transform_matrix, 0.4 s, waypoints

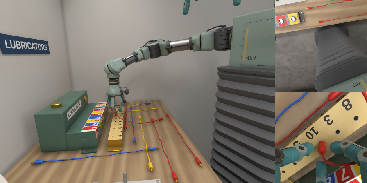R 535 -485 78, 0 0 -100, 100 -1 0, 30, tips 0 -22 146, 21 12 146, -19 11 146. L 382 -23 519, 0 0 -100, 0 -100 0, 142, tips 0 82 147, 71 -41 147, -71 -41 147. Base. Camera 761 344 384, -39 -89 -23, -91 41 -3
right matrix: 0.008 1.000 -0.001 0.535 1.000 -0.008 0.000 -0.485 0.000 -0.001 -1.000 0.078; gripper: 0.030; thumb: 0.000 -0.022 0.146; index: 0.021 0.012 0.146; middle: -0.019 0.011 0.146
left matrix: 1.000 0.000 -0.003 0.382 0.000 -1.000 0.001 -0.023 -0.003 -0.001 -1.000 0.519; gripper: 0.142; thumb: 0.000 0.082 0.147; index: 0.071 -0.041 0.147; middle: -0.071 -0.041 0.147
base: 0.000 0.000 0.000

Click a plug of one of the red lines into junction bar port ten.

right matrix: 0.008 1.000 -0.002 0.533 1.000 -0.008 -0.002 -0.484 -0.002 -0.002 -1.000 0.091; thumb: 0.000 -0.022 0.147; index: 0.021 0.012 0.147; middle: -0.019 0.011 0.147
left matrix: 1.000 0.000 -0.004 0.383 0.000 -1.000 0.001 -0.023 -0.004 -0.001 -1.000 0.518
